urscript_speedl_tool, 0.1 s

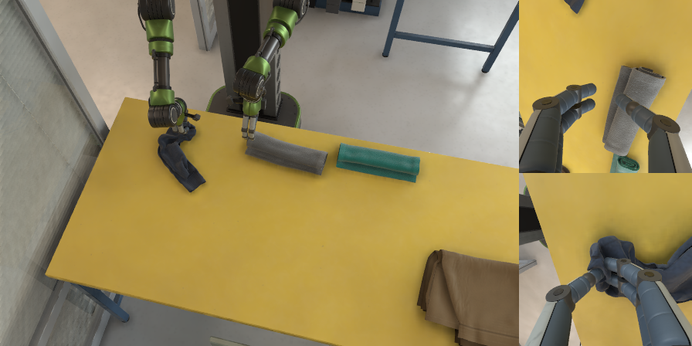R -322 1491 998, 3 99 15, -23 15 -96, 0, tips 0 -8 146, 12 5 147, -12 6 147. L -73 1386 899, -9 93 -36, 22 37 90, 26, tips 0 22 146, 12 -20 147, -12 -21 147. Base. Camera 2328, -3 88 47, 100 3 0

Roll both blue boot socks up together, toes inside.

speedl(in_tool([0.003, -0.010, -0.009, -0.08, -0.03, 0.00]), a=5) # right
rq_move(254) # right
set_thumb([0.000, 0.000, 0.000]) # right
set_index([0.000, 0.000, 0.000]) # right
set_middle([0.000, 0.000, 0.000]) # right
speedl(in_tool([0.000, 0.000, 0.000, 0.00, 0.00, 0.00]), a=5) # left
rq_move(203) # left
set_thumb([0.000, 0.000, 0.000]) # left
set_index([0.000, 0.000, 0.000]) # left
set_middle([0.000, 0.000, 0.000]) # left
set_base([0.000, 0.000, 0.00])
